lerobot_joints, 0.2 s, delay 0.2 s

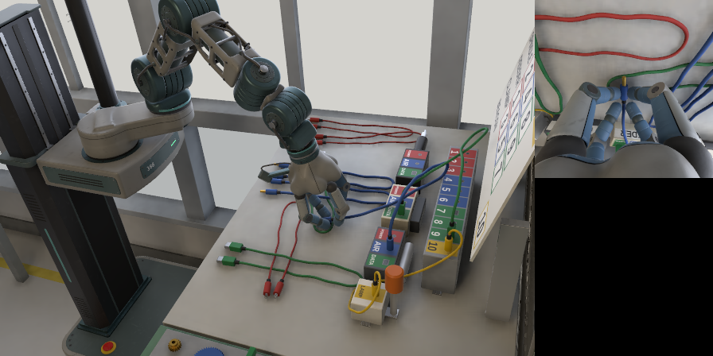R joints -34 62 38 88 -13 41 -77, 662 -79 886, 25 6 -97, 49 85 18, 19, tips 0 -20 158, 20 0 158, 0 18 157, -18 0 157. Torso joints 582. Base. Camera 953 -899 1634, -37 72 -59, 92 38 -12
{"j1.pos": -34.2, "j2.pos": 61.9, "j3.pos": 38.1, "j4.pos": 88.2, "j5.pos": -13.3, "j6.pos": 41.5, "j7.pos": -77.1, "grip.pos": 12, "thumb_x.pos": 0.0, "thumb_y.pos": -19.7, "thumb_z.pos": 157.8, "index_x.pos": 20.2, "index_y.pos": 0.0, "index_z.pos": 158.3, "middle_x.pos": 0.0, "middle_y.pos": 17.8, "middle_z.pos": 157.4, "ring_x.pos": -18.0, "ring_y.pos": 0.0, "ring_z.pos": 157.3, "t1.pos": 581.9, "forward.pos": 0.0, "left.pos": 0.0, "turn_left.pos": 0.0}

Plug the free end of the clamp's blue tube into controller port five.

{"j1.pos": -34.6, "j2.pos": 62.5, "j3.pos": 37.5, "j4.pos": 89.1, "j5.pos": -13.2, "j6.pos": 41.2, "j7.pos": -77.0, "grip.pos": 0, "thumb_x.pos": 0.0, "thumb_y.pos": -8.9, "thumb_z.pos": 153.2, "index_x.pos": 5.2, "index_y.pos": 0.0, "index_z.pos": 150.3, "middle_x.pos": 0.0, "middle_y.pos": 4.8, "middle_z.pos": 151.3, "ring_x.pos": -4.8, "ring_y.pos": 0.0, "ring_z.pos": 151.2, "t1.pos": 581.9, "forward.pos": -0.1, "left.pos": 0.0, "turn_left.pos": 0.0}
